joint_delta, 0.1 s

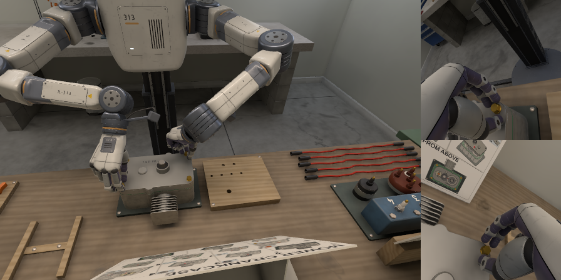R joints 74 30 -93 107 33 -87 96, 560 -84 118, 5 -1 -100, 97 -26 5, 17, tips 15 31 124, 24 62 126, 7 63 126, -9 40 66, -21 39 60. L joints 85 29 -104 82 127 -84 -109, 462 104 118, -5 -2 -100, 90 43 -5, 17, tips 14 -31 125, 24 -63 125, 7 -63 126, -10 -40 66, -21 -39 60. Torso joints 783. Base. Camera 991 80 604, -76 14 -63, 16 99 3

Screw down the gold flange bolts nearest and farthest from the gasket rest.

R524578471525525716286501t500500500i500500500m500499500r500500500l500500499 L498586499584507663688501t501500500i500500501m500500500r500500500l501500500 T501 B500500500
